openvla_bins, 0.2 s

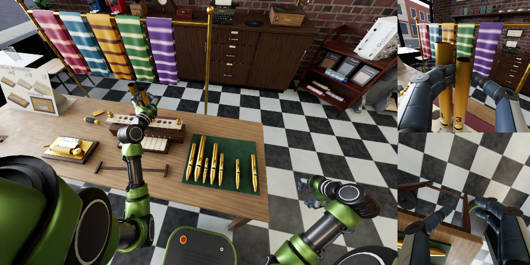R 470 278 671, 9 59 80, 24 77 -59, 39, tips 0 -29 145, 12 28 146, -12 27 146. L -260 -175 719, -32 -74 59, 95 -25 20, 23, tips 0 20 144, 12 -20 146, -12 -20 146. Base. Head 11 52. Camera 770, 0 -62 -79

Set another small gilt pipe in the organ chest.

128 128 128 128 128 128 79 128 128 128 128 128 128 128 128 128 128 131 134 128 128 128 18 128 128 128 128 128 128 128 128 128 128 128 128 128 128
